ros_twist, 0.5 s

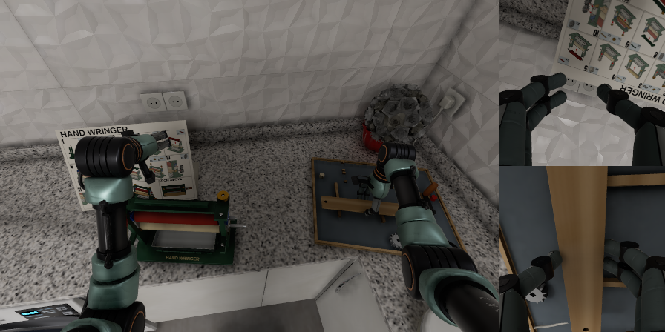R 558 -402 63, -7 1 -100, 99 -12 -7, 42, tips 0 -30 144, 12 30 146, -12 30 146. L 589 262 323, 78 8 -62, -27 94 -21, 34, tips 0 26 145, 12 -25 147, -12 -25 147. Base. Head 0 49. Camera 133 -1 757, 66 0 -75, 0 -100 0

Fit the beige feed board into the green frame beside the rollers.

right_twist: {linear: {x: 0.061, y: 0.092, z: 0.130}, angular: {x: -0.14, y: -0.22, z: 1.42}}
right_gripper: {position: 0.028}
right_thumb: {thumb_x: 0.000, thumb_y: 0.000, thumb_z: 0.000}
right_index: {index_x: 0.000, index_y: 0.000, index_z: 0.000}
right_middle: {middle_x: 0.000, middle_y: 0.000, middle_z: 0.000}
left_twist: {linear: {x: 0.000, y: 0.001, z: 0.000}, angular: {x: 0.00, y: 0.00, z: 0.00}}
left_gripper: {position: 0.034}
left_thumb: {thumb_x: 0.000, thumb_y: 0.000, thumb_z: 0.000}
left_index: {index_x: 0.000, index_y: 0.000, index_z: 0.000}
left_middle: {middle_x: 0.000, middle_y: 0.000, middle_z: 0.000}
cmd_vel: {linear: {x: 0.000, y: 0.000}, angular: {z: 0.000}}
head: {pan: 0.00, tilt: 0.00}
